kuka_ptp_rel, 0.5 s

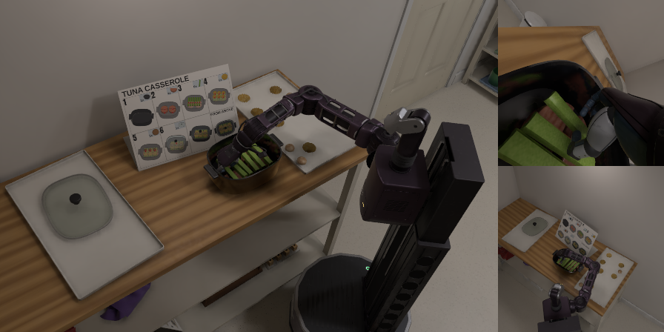R joints 93 38 -92 91 71 -60 13, 598 -109 50, 11 -23 -97, 76 65 -6, 17, tips 13 17 91, 15 55 92, 6 37 55, -9 35 48, -19 34 44. Torso joints 566. Base. Camera 481 1078 1398, 2 -67 -74, -99 -10 6

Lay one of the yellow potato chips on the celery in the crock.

PTP_REL {A1 8.25, A2 -1.29, A3 2.65, A4 -3.21, A5 8.31, A6 -7.04, A7 -4.17}
GRIP(14.1)
SET_thumb({thumb_x 0.9, thumb_y 4.1, thumb_z 0.2})
SET_index({index_x -0.9, index_y 3.3, index_z -0.9})
SET_middle({middle_x 0.0, middle_y -0.4, middle_z 6.9})
SET_ring({ring_x 1.1, ring_y -2.1, ring_z 4.4})
SET_little({little_x 0.7, little_y -1.0, little_z 4.1})
